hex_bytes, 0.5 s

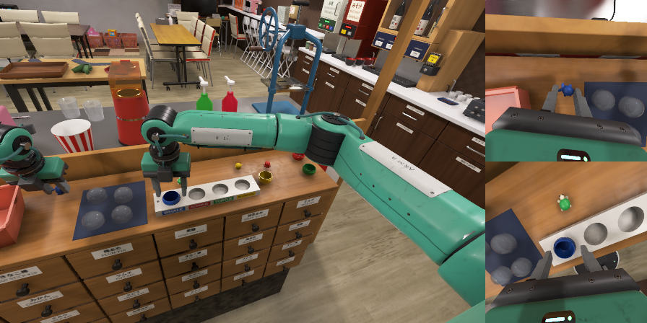R -156 471 450, 0 100 2, 99 0 11, 58. L -463 484 446, -6 94 32, 98 -1 20, 31. Camera 525, 5 61 79, 100 -9 0

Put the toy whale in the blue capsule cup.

969CB7669800800800671798D2A6167FC6AB813C0F
